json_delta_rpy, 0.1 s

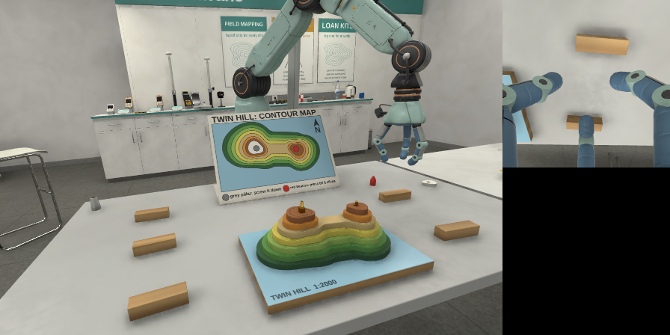R 499 263 941, 1 0 -100, 49 87 0, 56, tips 0 -36 146, 31 18 147, -31 18 146. Base. Camera 1024 -304 1128, -92 25 -28, 28 96 -5

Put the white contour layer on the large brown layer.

{"arm": {"position": {"x": -9.2, "y": 26.8, "z": -5.2}, "rotation": {"roll": -0.2, "pitch": -0.1, "yaw": 9.8}}}
